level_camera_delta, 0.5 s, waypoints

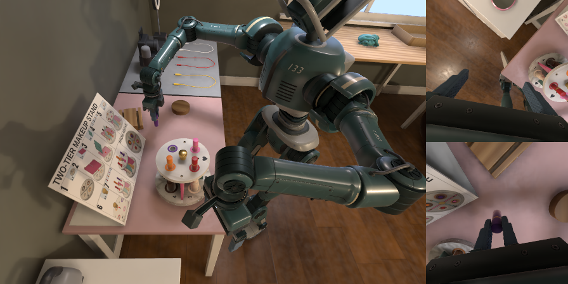R -206 716 786, -1 100 1, 22 -1 98, 20. L 58 511 218, 0 100 0, -45 0 89, 110. Base. Camera 836, 6 74 67, 100 -8 0

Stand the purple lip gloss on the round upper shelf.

R533419430500488499494 L500501500 B500500500
